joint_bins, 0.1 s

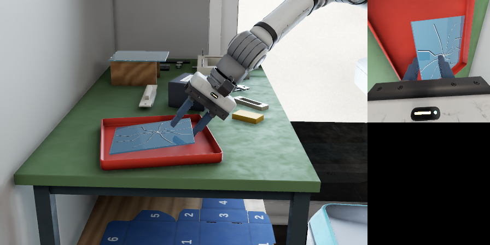R joints -46 69 48 142 -38 -27, 707 544 35, 61 8 -79, 78 11 61, 40. Torso joints 484. Base. Camera 611 1506 402, 9 -93 -34, -99 -10 0

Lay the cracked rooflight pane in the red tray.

128 127 129 131 127 126 93 128 128 128 128
